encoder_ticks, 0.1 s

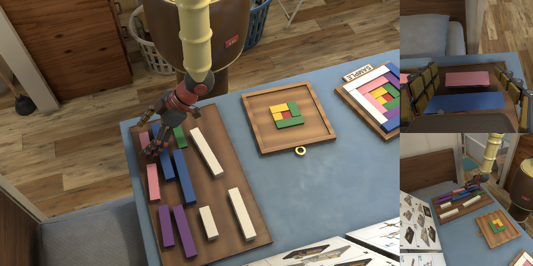R joints 38 38 32 101 85 -41 -12, 325 -466 57, -27 -63 -73, -91 41 -1, 104. Torso joints 398. Camera 966 -683 1046, -46 30 -84, 62 78 -6
2486,2476,2417,3196,3012,1577,1908,104,398

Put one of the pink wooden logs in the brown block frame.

2488,2490,2424,3182,2999,1577,1921,104,398
